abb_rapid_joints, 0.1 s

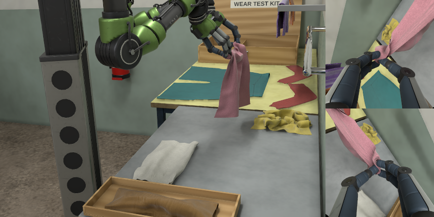R joints -42 -8 126 8 -93 87, 421 8 1112, 65 -13 -75, 44 -75 50, 0, tips 0 -11 144, 12 1 145, -12 1 143. L joints 0 -8 126 16 -113 11, 491 174 1113, 70 -14 -70, -71 -23 -66, 0, tips 0 6 145, 12 -6 147, -12 -6 146. Torso joints 824. Base. Camera 130 -1335 1405, 4 94 -34, 100 -6 -5
T_ROB_R: MoveAbsJ [-42.0,-8.2,125.9,8.1,-92.9,86.6], vmax, fine, tool0;
T_ROB_R: g_MoveTo 0.0;
T_ROB_R: Set_thumb [0.0,-10.8,144.5];
T_ROB_R: Set_index [11.5,1.5,145.4];
T_ROB_R: Set_middle [-11.5,1.3,143.2];
T_ROB_L: MoveAbsJ [0.1,-8.2,126.2,16.0,-112.7,11.1], vmax, fine, tool0;
T_ROB_L: g_MoveTo 0.0;
T_ROB_L: Set_thumb [0.0,6.2,145.0];
T_ROB_L: Set_index [11.5,-6.3,146.8];
T_ROB_L: Set_middle [-11.5,-6.1,146.1];
Set_torso [824.3];
Set_base [0.0,0.0,0.0];

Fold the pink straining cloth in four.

T_ROB_R: MoveAbsJ [-42.7,-8.9,123.1,12.3,-91.6,91.1], vmax, fine, tool0;
T_ROB_R: Set_thumb [0.0,9.4,134.2];
T_ROB_R: Set_index [11.5,-13.0,137.5];
T_ROB_R: Set_middle [-11.5,-6.1,138.5];
T_ROB_L: MoveAbsJ [0.0,-9.8,124.0,15.4,-114.0,14.6], vmax, fine, tool0;
T_ROB_L: Set_thumb [0.0,-16.2,132.5];
T_ROB_L: Set_index [11.5,11.1,138.2];
T_ROB_L: Set_middle [-11.5,9.7,138.2];
